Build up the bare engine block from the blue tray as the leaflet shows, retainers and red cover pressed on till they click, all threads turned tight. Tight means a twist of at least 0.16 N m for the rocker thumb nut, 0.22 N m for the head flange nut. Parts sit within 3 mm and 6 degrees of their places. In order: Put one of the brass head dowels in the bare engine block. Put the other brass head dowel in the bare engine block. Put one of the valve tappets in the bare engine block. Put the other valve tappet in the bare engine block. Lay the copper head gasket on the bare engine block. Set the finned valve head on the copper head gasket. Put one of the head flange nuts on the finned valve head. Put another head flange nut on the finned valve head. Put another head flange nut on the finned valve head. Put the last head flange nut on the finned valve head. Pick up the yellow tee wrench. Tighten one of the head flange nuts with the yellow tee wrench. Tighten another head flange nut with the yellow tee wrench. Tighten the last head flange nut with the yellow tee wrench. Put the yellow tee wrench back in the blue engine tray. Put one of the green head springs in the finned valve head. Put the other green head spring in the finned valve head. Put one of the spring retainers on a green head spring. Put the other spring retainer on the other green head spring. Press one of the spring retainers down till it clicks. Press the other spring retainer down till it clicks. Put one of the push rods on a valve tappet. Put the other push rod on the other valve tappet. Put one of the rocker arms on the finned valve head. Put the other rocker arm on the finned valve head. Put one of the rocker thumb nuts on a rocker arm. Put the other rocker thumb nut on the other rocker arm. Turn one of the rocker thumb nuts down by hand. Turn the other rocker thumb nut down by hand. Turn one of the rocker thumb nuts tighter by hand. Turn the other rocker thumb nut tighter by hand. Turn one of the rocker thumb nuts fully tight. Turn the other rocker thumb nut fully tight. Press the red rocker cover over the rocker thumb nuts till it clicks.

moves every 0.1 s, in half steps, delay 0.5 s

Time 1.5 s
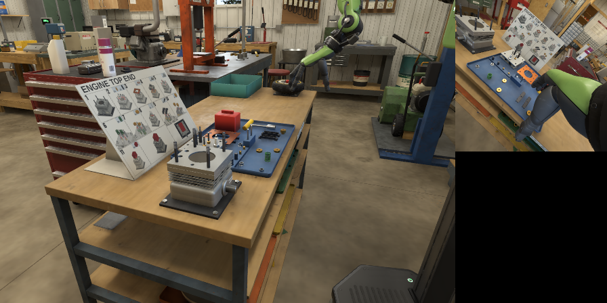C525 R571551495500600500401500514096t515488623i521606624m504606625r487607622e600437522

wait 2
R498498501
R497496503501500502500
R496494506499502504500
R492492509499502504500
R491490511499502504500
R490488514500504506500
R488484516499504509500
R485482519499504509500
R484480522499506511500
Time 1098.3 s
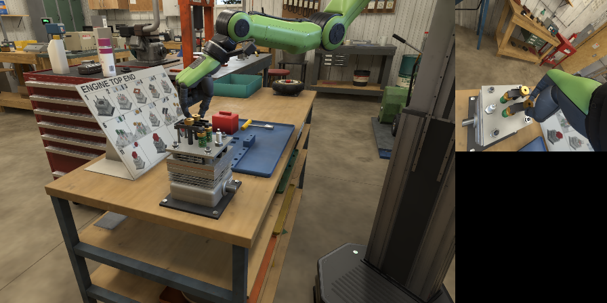C525 R481550416497600507410500456006t513532623i516561625m507544565r490541557e567505461

R498498501488516495500
R500498500493510498500
Rt516544475
hold
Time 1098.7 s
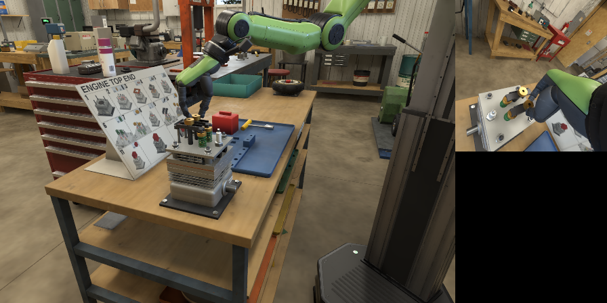C525 R481550416501600498405500469006t511532623i516561625m507545563r490542556e567506462

hold
R498500501496506499500t517544474i510455471
R498500501493510498500
R500498500491514499500
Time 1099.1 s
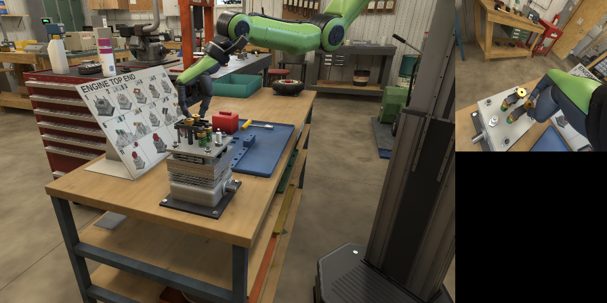C525 R481550416502600490402500480005t509533623i516561625m507545563r490543556e567507463

R500500500489514499500
R498500501489514499500t518544474
R500500500491512499500
hold
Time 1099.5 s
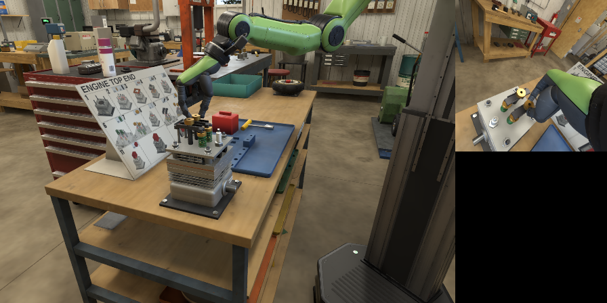C525 R481550416502599488402500483006t509532623i516561625m507545563r490543556e567507463

R499500498497504499500t520544474i511455471
hold
hold
R499500498496506499500
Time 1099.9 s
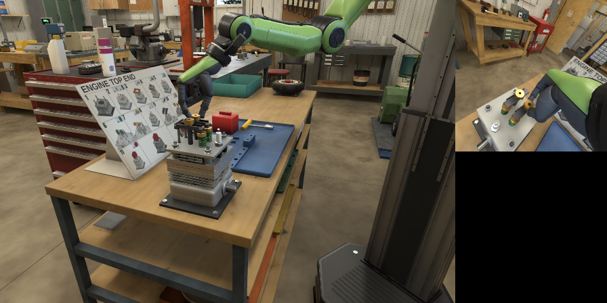C525 R481550416502598481400500492005t509533623i516561625m507545563r490543556e568508464

R500500500492510501500
R500500500487514500500t520545473i512456472
R500500500487516500500
R499500498487514500500
